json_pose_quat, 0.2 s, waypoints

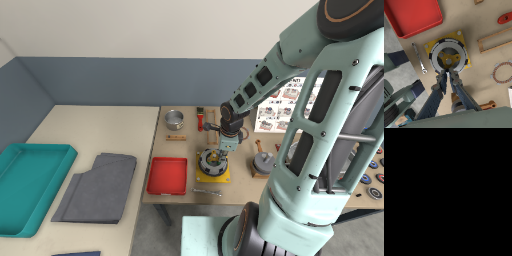R 356 15 122, 0 0 -100, 100 -10 0, 9. Base. Camera -3 136 753, 63 1 -77, 2 -100 0
{"arm": {"position": [0.356, 0.015, 0.122], "rotation": [0.000, -0.741, -0.672, 0.002], "gripper": 0.009}, "base": [0.000, 0.000, 0.000]}

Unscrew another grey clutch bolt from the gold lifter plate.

{"arm": {"position": [0.359, 0.016, 0.122], "rotation": [0.003, -0.574, -0.819, -0.001], "gripper": 0.007}}
